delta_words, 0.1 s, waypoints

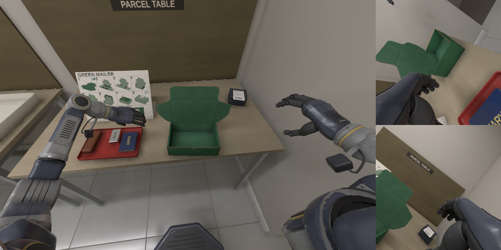R 309 299 305, -18 76 62, -21 -65 73, 75, tips 15 2 124, 21 92 125, 4 92 125, -12 92 122, -27 93 107. L -276 498 466, 6 89 45, -100 5 2, 86, tips 15 4 124, 21 -97 125, 4 -97 125, -12 -98 122, -27 -96 106. Base. Head -6 47. Camera 1448, 0 73 68, 100 0 0

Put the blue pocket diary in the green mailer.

R left 1 near 1 tipaway 0 open 1t500500500i500500500m500499500r500500500l500499500 L left 1 close 1t500499500i500500500m500500500r500500500l500498499 B519540502
